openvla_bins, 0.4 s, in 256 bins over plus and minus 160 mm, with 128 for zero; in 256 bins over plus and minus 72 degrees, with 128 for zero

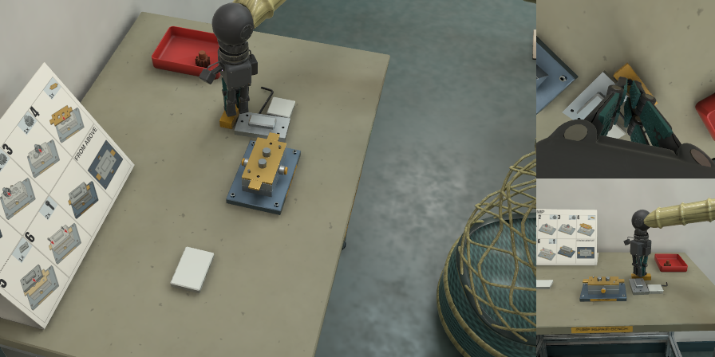R -75 -170 1570, -1 64 77, -33 -73 61, 8. Camera 1132, 0 -65 -76

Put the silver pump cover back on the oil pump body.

130 123 122 128 128 128 0
